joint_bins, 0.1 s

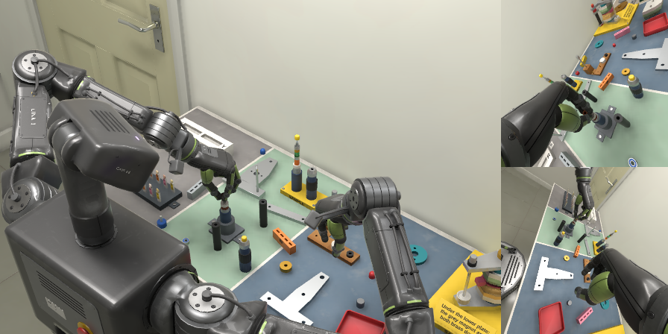R joints 84 74 -60 121 110 -75 -13, 374 -230 1006, 0 0 -100, 46 89 0, 15, tips 15 25 125, 15 68 126, 6 43 74, -10 40 66, -21 39 60. L joints 123 47 -125 127 70 -38 50, 425 99 923, 5 -4 -100, -75 65 -6, 0, tips 15 -39 124, 24 -49 125, 6 -59 125, -10 -43 56, -22 -42 51. Torso joints 336. Base. Camera -405 -712 1926, 59 51 -62, 63 -77 -3

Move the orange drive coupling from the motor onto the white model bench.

128 128 128 128 128 128 128 42 128 128 128 128 128 128 128 128 128 128 128 128 128 128 128 123 131 133 121 159 131 80 0 128 128 128 128 128 128 128 128 128 128 128 128 128 128 128 128 128 128 128
